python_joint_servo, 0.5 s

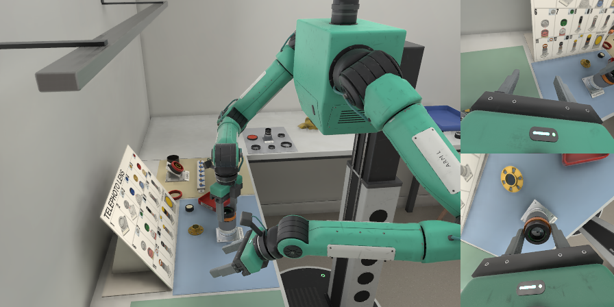R joints 44 5 -80 96 -136 98 126, 408 103 94, 0 0 -100, -68 -73 0, 57. L joints -34 47 8 122 -125 30 -14, 444 376 149, 74 -35 -57, -42 -91 0, 75. Torso joints 817. Base. Camera 482 1046 776, -8 -89 -44, -100 10 -1
right.servo_j([0.760, 0.082, -1.389, 1.671, -2.374, 1.708, 2.198])
right.gripper.move(0.057)
left.servo_j([-0.599, 0.828, 0.147, 2.129, -2.175, 0.522, -0.250])
left.gripper.move(0.075)
torso.move(0.817)
base.move(0.000, 0.000, 0.000)

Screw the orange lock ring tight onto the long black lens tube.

right.servo_j([0.598, 0.038, -1.213, 1.669, -2.548, 1.819, 2.976])
right.gripper.move(0.046)
left.servo_j([-0.598, 0.828, 0.146, 2.128, -2.176, 0.522, -0.251])
